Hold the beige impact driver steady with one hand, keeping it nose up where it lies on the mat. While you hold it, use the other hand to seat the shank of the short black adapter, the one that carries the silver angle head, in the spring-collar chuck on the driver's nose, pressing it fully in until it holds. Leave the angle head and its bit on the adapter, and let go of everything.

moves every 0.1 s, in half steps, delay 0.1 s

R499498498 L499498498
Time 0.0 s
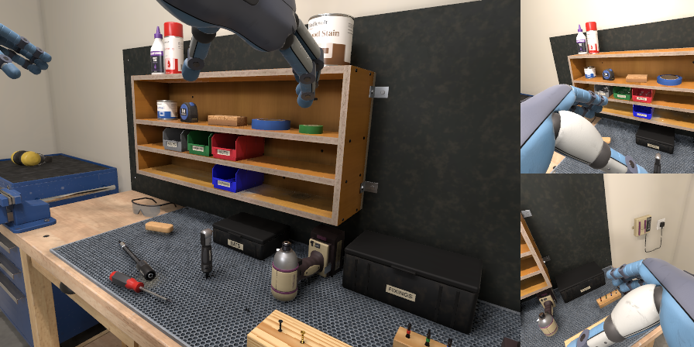C513 R496490327495559580600503503081t513490603i518589604m503590605r489590602e419451228 L415485375571563532519527406081t513510603i518411604m503411605r489410602e362459257

hold
Le519496495
Le532492492
Le536492494
Le539492494
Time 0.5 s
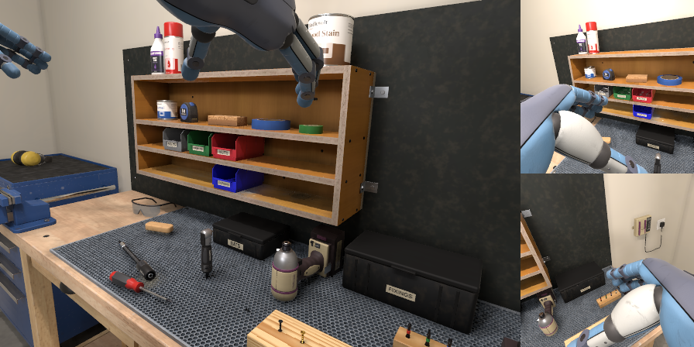C513 R496490327495559580600503503081t513490603i518589604m503590605r489590602e419451228 L415485375571563533519527406081t513510603i518411604m503411605r489410602e366458256

Le543492493
Rt500501500i500499500m500499500r500499500 L499500498t500499500i500501500m500501500r500501500e547490495
R506502511500496497500t500511501i500489501m500488500r500488500 L502504512499502498500t500489501i500512501m500512500r500512500e521484514
R518506529501490492500t500513503i500493502m500496500r500494500 L504510530497504497500i500513501r500512500e477476545
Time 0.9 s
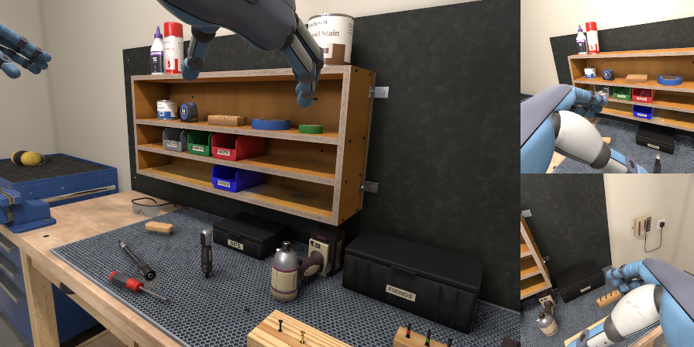C513 R496490327495559580600503503081t513490603i518589604m503589605r489590602e419451228 L415485375571563532519527406081t513510603i518411604m503411605r489410602e376456255

R531510550499484486500t500507501i500494501m500496500r500497500 L506518549498508494500t500493501i500506500m500511500r500511500e440470575
R539514564498480481500t500503500i500499500m500499500r500496500 L509526562496510493500t500495500i500503500e433464601
R541522570499478480500t501519500i500488501m500493500 L511534571494510492500t500491501i500504501m500502500r500502500e446464617
R541530570501476479500t500500499i500498499m500495500 L514542574492510491500t500497500i500502500e479460623
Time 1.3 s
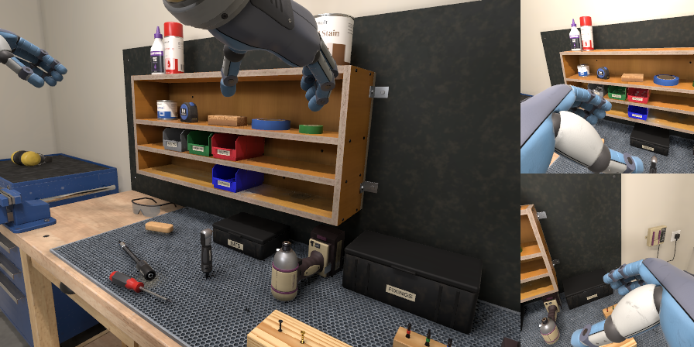C513 R503492337492561579599494515068t513501605i518580606m503583605r489582602e433445233 L417489385575560527515524404064t513500605i518422605m503424605r490423602e366450271

R541540570499476477500t500508500i500496500e598476572 L515550573494512489500t500492500i500505500m500503500e532454624
R534554567498474476500t500491499i500504499e568476605 L517558569495510491500t500499500i500499500m500501500
R525562562498474476500t500494499e536480633 L515562563496510493500t500503500i500498500m500499500
R515564550499476477500 L516566549496510493500m500499500
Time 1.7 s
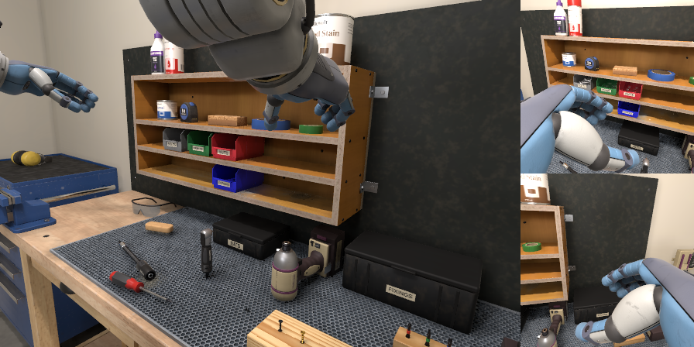C513 R511502353488563576592477533056t513508605i518575606m503578605r490578602e454439250 L421500401581556517508518402053t513492605i518427606m503426605r490424602e371440298

R507562541501478479500 L518566537495510491500m500499500
R502564537501476479500e488518675 L520574528494510489500e636520634
R502570540499474477500 L522582523494512489500e613542638
R505570545498474476500 L523586528494512489500
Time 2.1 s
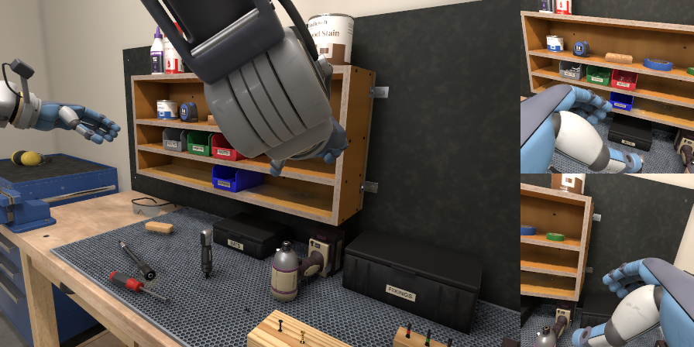C513 R513516364485566573579463550064t513501604i518577606m503578605r490578602e453439286 L425515410585551508501514401060t513497605i518424606m503425605r490424602e401439327

R509564549498472476500 L525584534494514489500
R515558553499472477500 L524578542493514488500
R519554554499474477500 L522572552493514488500
R521552558499474477500e534572586 L523570556493514488500
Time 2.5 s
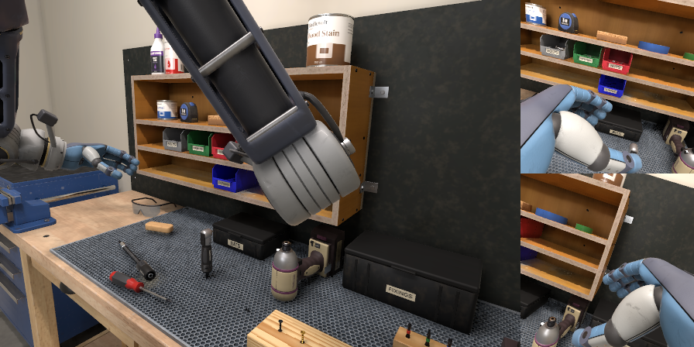C513 R516531375482570569559451565064t513501604i518578606m503578605r490578602e459452316 L431534418590544497492509401060t513497605i518424606m503424605r490424602e417454356

R523552559498474476500e533576579 L523570559494512489500
R524554561498474476500e535574565 L523570559494512489500
R524552561499474477500e537574555 L520568559494512489500
R524552561499474477500e535576549 L520568559494512489500
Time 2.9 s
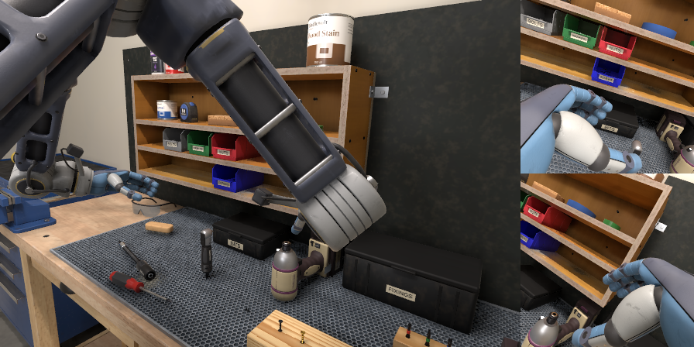C513 R521544388482575564534444575064t513501604i518578606m503578605r490578602e466468333 L436550431592536485482505402060t513497605i518424606m503424605r490424602e420473376

R525552559500474474500e534576542 L521568558494512489500
R523556559500474474500e533578537 L526574548493514488500
R520558559499474477500e533582535 L532576536493514488500
R518562557499474477500 L536576519494512489500
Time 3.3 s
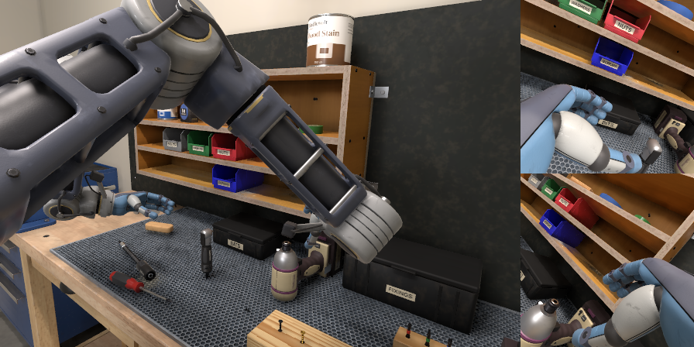C513 R526556402483578560507441580064t513501604i518578606m503578605r490578602e474485343 L441566443593527473472502404060t513497605i518424606m503424605r490424602e418494388

R515562553499476477500 L537572504495510491500
R510552541499482483500 L530556496495508494500
R506538529500486487500 L522536492496506495500
R503518513 L512518493
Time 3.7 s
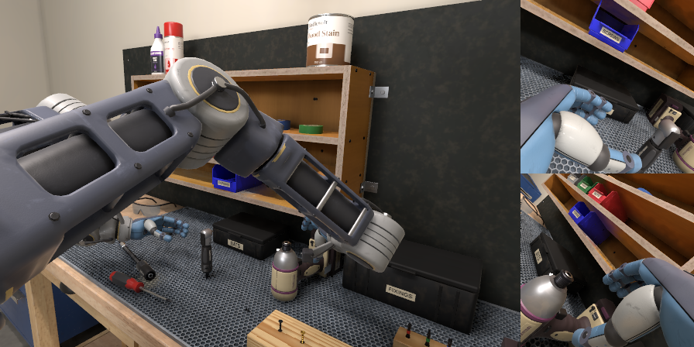C513 R530570414485582556484442580064t513501604i518578606m503578605r490578602e480501348 L449581445592519464464500407060t513497605i518424606m503424605r490424602e418511394

R500504503
hold
R500498497500500500500
hold
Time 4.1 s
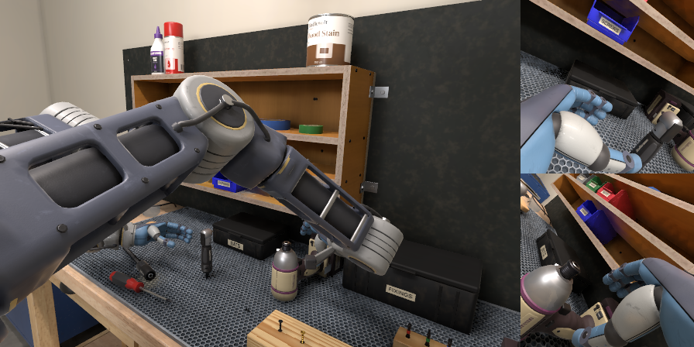C513 R530573416485582556479443579064t513501604i518578606m503578605r490578602e482505348 L450584444591517463463500407060t513497605i518424606m503424605r490424602e418513394

hold
hold
R499494496 L497496497
hold
hold
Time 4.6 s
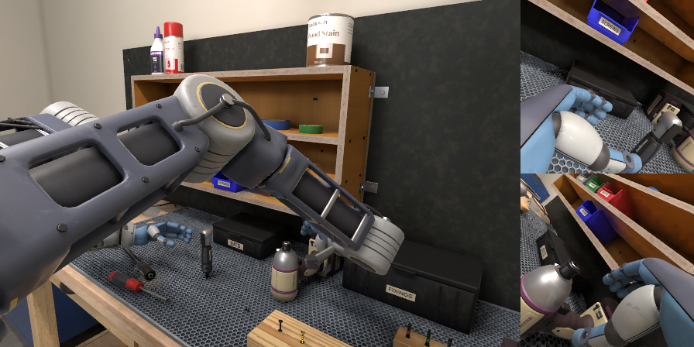C513 R530572415485582556479443579064t513501604i518578606m503578605r490578602e482504348 L450583444591518463463500407060t513497605i518424606m503424605r490424602e418513394

hold
R499514508500498500500t500503500r500497500 L515504487t500498500i500504500m500505500r500505500
R499532521t500509501i500497501m500498500 L531510477e526502491
R501546533500496500500t500504500i500499500m500499500 L541514471m500505500r500505500e535506489
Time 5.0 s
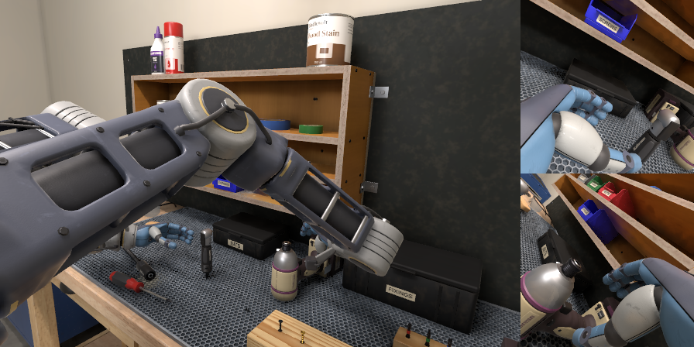C513 R530575417485582555479443579063t513502604i518578606m503578605r490576602e482505348 L453584443591517463463500407057t513496605i518426606m503427605r490426602e419513394

R499552537500494500500t500508500i500496500m500497500r500497500 L544514469t500498500i500504500m500504500r500504500
R499552534t500499500i500498499m500496500 L542512473t500498500i500504500
R498544533502498499500i500497500 L538508480t500498500
R497536528i500499500 L534504485t500498500
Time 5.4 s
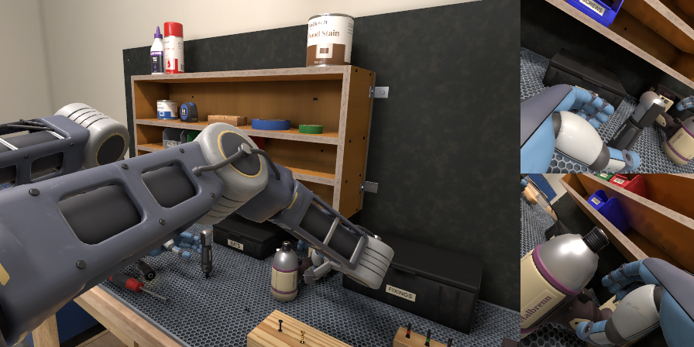C513 R530586425483582554476443579053t513508605i518574605m503574605r490573602e486518349 L462588437591518463463500407051t513494605i518431606m504431605r490431602e425513392

R496530524 L533502486t500497500
R498524520 L528502487
R498520517 L525502490t500497500
R498510510 L515500493i500503500m500501500
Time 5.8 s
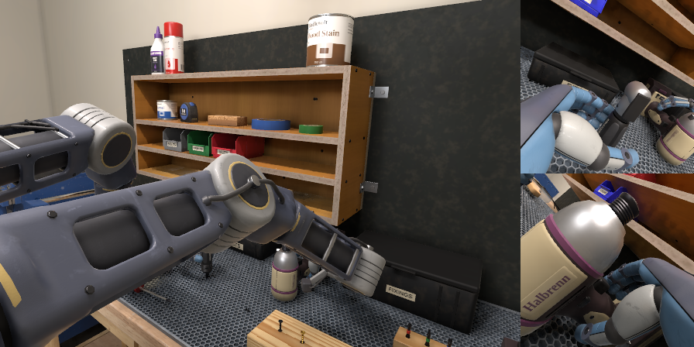C513 R530593431483582555476443578054t513506605i518573606m503573605r490573602e489527348 L469589435591518463463500407047t513492605i518431606m504432605r490431602e429513390

R500502503 Li500501500m499500500
Lt500495499i500503499m500502499
Lt500499500i500499500m500499500
R497498497t500503500i500496500m500495500r500495500 Lt500496500i500505500m500505500r500505500
Lt500496500
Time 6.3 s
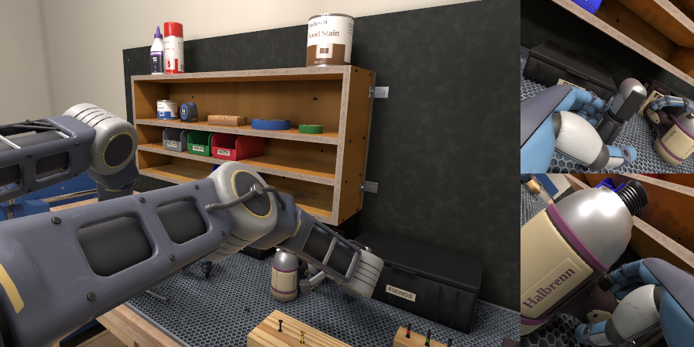C513 R530594432483582555476443578054t513506605i518573606m503573605r490573602e490529347 L470589434591518463463500407042t513488605i518434605m503433605r490431602e430513390

Rt500503500i500496500m500495500r500495500 Lt500495500i500505500m500505500r500505500
Rt500503500i500496500m500495500r500500499 Lt500495500i500506500m500505500r500505500
Rt500503500i500496500m500499500r500501500 Lt500496500i500506500m500505500r500505500
Rt500499500i500495500 Lt500495500i500506500m500505500r500505500
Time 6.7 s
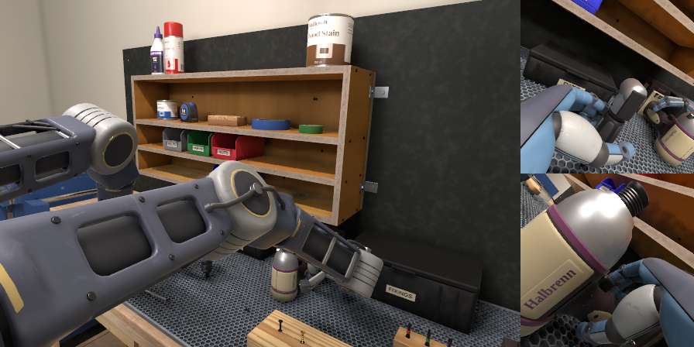C513 R530594432483582555476443578047t513509605i518568606m503568606r490569602e489529348 L470589434591518463463500407032t513483605i518439605m503438605r490437602e430513390

Ri500495500 Lt500495500i500506500m500505500r500505500
Ri500494500 Lt500495500i500506500m500505500r500505500
Ri500494500 Lt500495500i500506500m500505500r500505500
Rt500502500i500498500 Lt499500500i500506500m500505500r500505500
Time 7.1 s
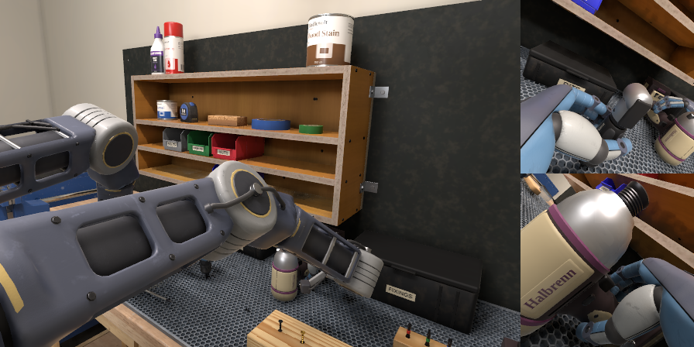C513 R530594432483582555476443578045t513508605i518563606m503569606r489570602e489529348 L470589434591518463463500407020t513478605i518447606m503445605r490443602e430513390

R500498497t501509499i500495498m500497499r500499500 Li500506500m500505500r500505500
Rt501516498i500492498m500495499r500498500 Li500506500m500505500r500505500
Rt501517498i500490498m500494499 Li500506500m500505500r500505500
Rt501517498i499488498m500492499r500497500 Lm500505500r500506500
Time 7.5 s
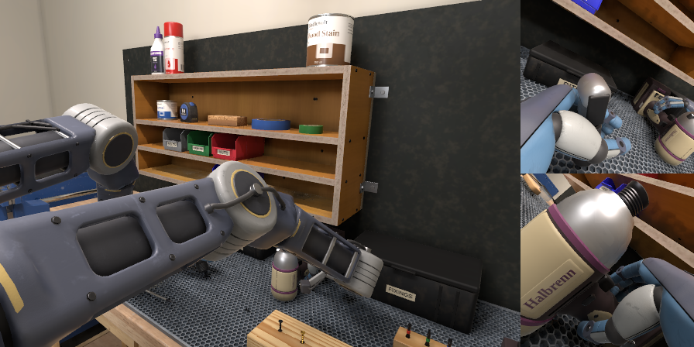C513 R530594432483582555476443578042t513510605i518561605m503568605r490570602e489529348 L470589434591518463463500407014t512478605i518453606m503450605r490449602e430513390

Lm500505500r500506500
Rt502517497i499488497 Lt501494499i500503499m500501499r500509500
Lt501487497i500505498m500501498
Lt502482495i499507497m500502498r500503498
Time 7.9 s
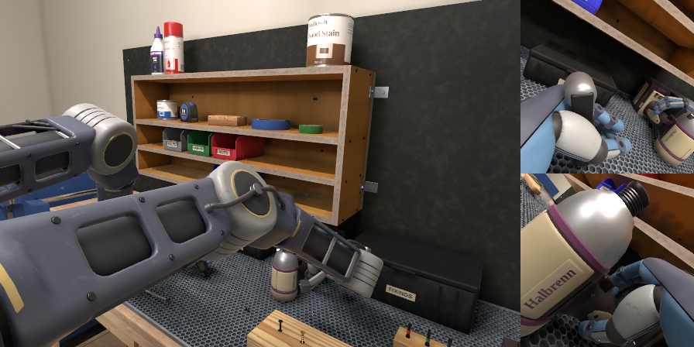C513 R530594432483582555475443578040t512511605i518561606m503567606r489569602e489529348 L470589434591517463463500407007t512477605i517459605m503456605r489456603e430513390

Lt501485495i499506497r501506497
Lt501487496i499507497m501504499
Lt502489496i499508496r501503499
Lr501503498
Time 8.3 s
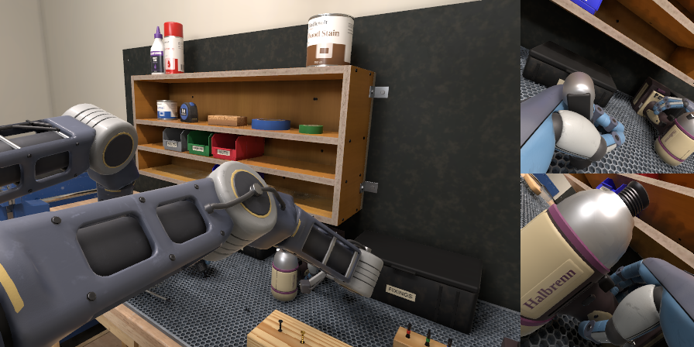C513 R530594432483582555475443578040t512511604i518560605m503567606r489569602e489529348 L470589434591517463463500407000t511468603i517462604m503458603r489460602e430513390

L499496498t503489497i498509496m500503500r501504498
L499492498t503488496i497506497r500502499
Lr500501500
L500494497t503488496i496507497m500503499
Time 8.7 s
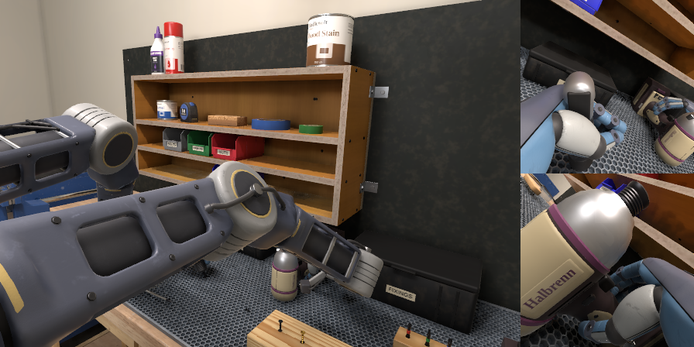C513 R530594432483582555475443578040t512511604i518560605m503567606r489569602e489529348 L470588434591517463463500407000t511466603i520464603m504459604r490462601e430513390

hold
L499496498m500504498r500501500
hold
L500496497t502491497m500503499
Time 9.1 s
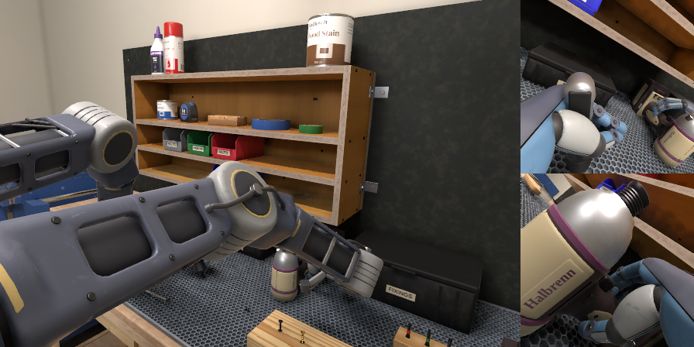C513 R530594432483582555475443578040t512511604i518560605m503567606r489569602e489529348 L470588434591517463463500407000t511465603i520465603m504459605r490462601e430512390

L514498491t501497499i499501500m500501500r500499500
L528498487t500501500i501499501m500499500r500498500
Rt503517497r500497499 L536498484t500503500i501497501m500496500r500496500
L537498482t500504500i502496501m500494500r500494500e525500487
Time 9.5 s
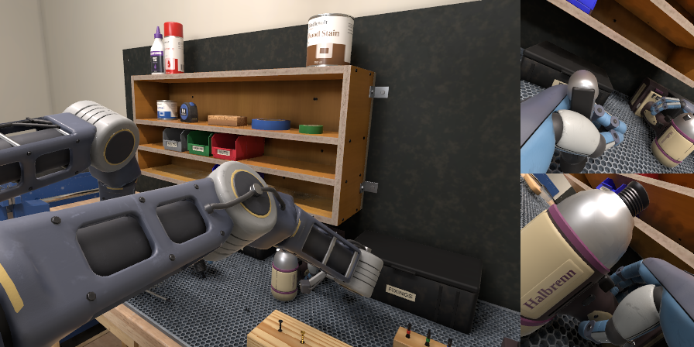C513 R530594432483582555475443578040t512511604i518560605m503567606r489569602e489529348 L473588433591518463463500407000t511466603i520464604m503459605r490462601e431511389

L534498482t501512501i501486501m500488501r500486501
L527498486t502510501i500483502m500490500r500489501
L500498497t502504501i498487501m500493500r500491501
L475500507r500496500
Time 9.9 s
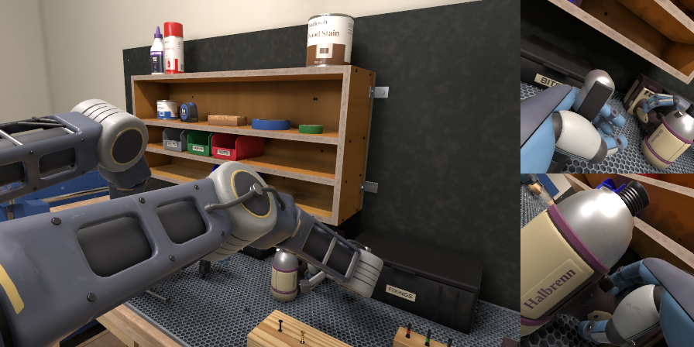C513 R530594432483582555475443578040t512511604i518560605m503567606r489568602e489529348 L480588430591518463463500407008t511474604i522456605m503450605r490452602e436511386

L466502512i497499499
L467500514t501498500i498501499
L475500507i498502500r500499500
L483500504
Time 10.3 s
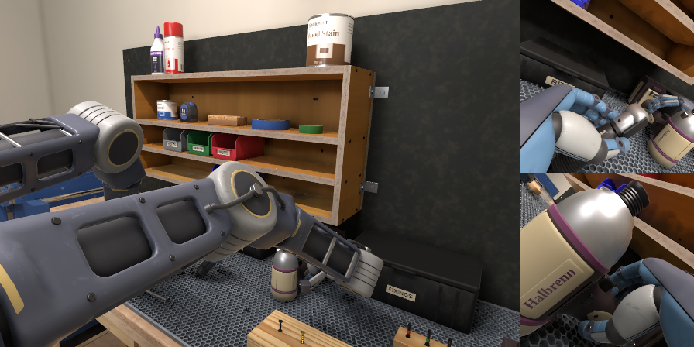C513 R530594432483582555475443578040t512511604i518560605m503567606r489568602e489529348 L475589432591518463463500407019t512477605i518444605m503446605r490446602e433512388

Lt502497500i499503500
Li499503499
hold
Lt502496499i500503499
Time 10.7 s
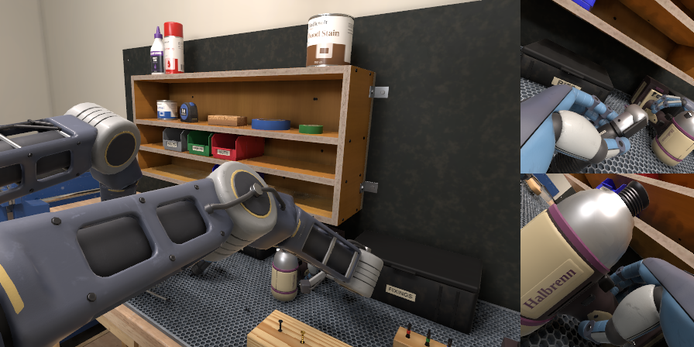C513 R530594432483582555475443578040t512511604i518560605m503567606r489568602e489529348 L473589433591518463463500407019t512477605i517444606m503446605r490445602e431512389

hold
L494494499i500504499
Rt504518497m500493498 L489492499
L486490499t502496499
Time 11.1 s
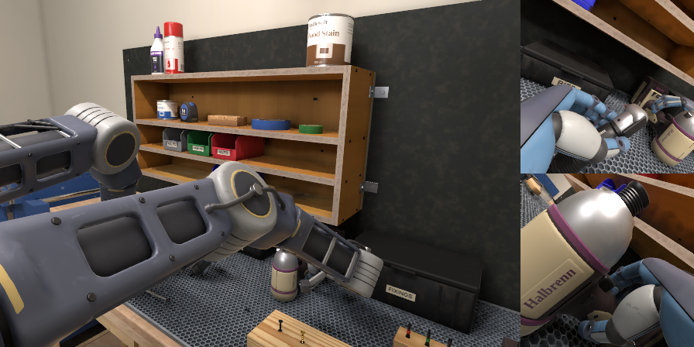C513 R530594432483582555475443578040t512511604i518560605m503567606r489568602e489529348 L472589433591518463463500407019t512476605i517444606m503446605r490445602e431512389

L486488499i500505499
L484486500
L483488501t503495499i501505498
L481490502
